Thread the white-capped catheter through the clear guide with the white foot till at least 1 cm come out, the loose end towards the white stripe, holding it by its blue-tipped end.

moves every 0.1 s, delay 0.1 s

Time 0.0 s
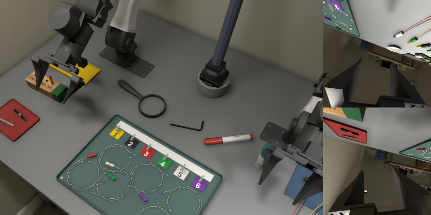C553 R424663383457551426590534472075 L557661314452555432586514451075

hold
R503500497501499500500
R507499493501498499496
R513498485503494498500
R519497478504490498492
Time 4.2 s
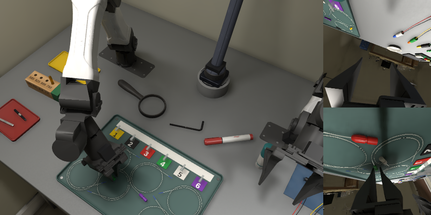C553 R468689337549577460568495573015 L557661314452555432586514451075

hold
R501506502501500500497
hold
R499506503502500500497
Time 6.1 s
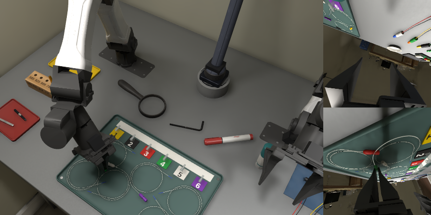C553 R461687343546577456572496569007 L557661314452555432586514451075

R498507502501501500500
R498506501
R498505501501501499500
R499504501501501499500
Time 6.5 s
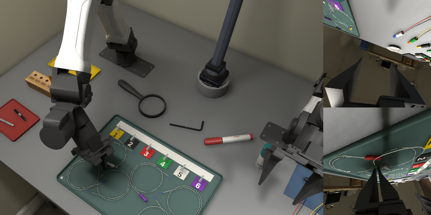C553 R460689343546577456573496568007 L557661313452555432586514451075

hold
hold
R499503501501500500507
R499502501
R499498500500500500500
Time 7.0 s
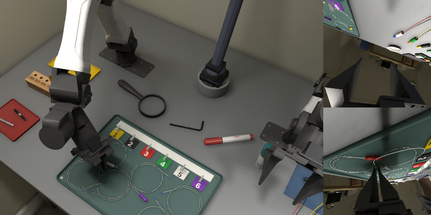C553 R460689343546577456573495568013 L557661314452555432586514451075

R501494498500500501500
R502490496
R503486494499499501500
R506486490499493501500
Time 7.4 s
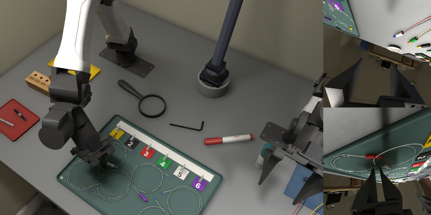C553 R460687342546578456573495568014 L557661314452555432586514451075

R507488486500488501500
R506491482501484502500
R505496482502482502500
R504500483502481502500
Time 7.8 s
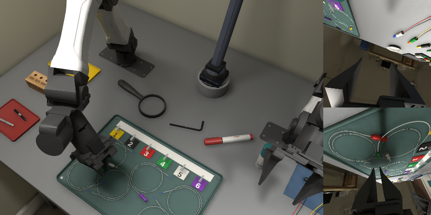C553 R462682337550578463563497577014 L557661314452555432586514451075

R503502483502482502495
R503504483502483503500
R504506483502484502500
R505509487501488502500
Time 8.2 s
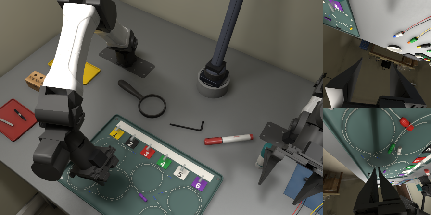C553 R463683330554581477543497590008 L557661313452555432586514451075

R504511490501492501500
R503511495
R500509497
R500506500
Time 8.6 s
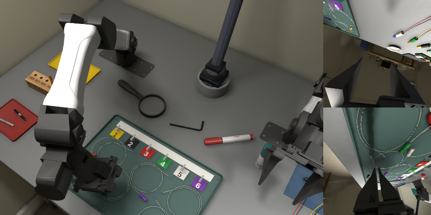C553 R464686326555582485532496595008 L557661313452555432586514451075

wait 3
R500502501
R499502501
R500503501500500500500
R500503501499501500500
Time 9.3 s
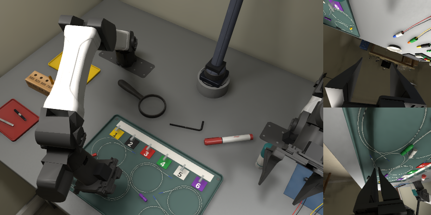C553 R464687326555582484532497595008 L557661314452555432586514451075

R499505501
R498505501
R498504500500500500500
R498505501
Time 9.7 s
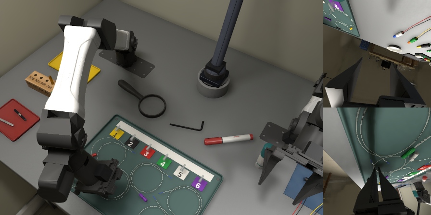C553 R464689326555582483533497594008 L557661314452555432586514451075

R498506501
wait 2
R498503500
R498501500
R497502499
hold
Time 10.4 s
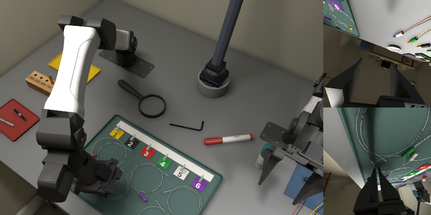C553 R464688326555582484533497594008 L557661314452555432586514451075

R497504499
R498506500
hold
R498506502
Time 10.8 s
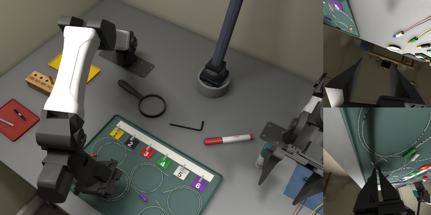C553 R464688326555582483533497594008 L557661314452555432586514451075

hold
hold
R498502501
R498497500500499501500
R498496500
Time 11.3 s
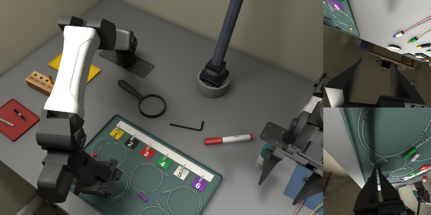C553 R463688326555582483533498594008 L557661314452555432586514451075

R497499500500500500500
hold
R499499499
hold
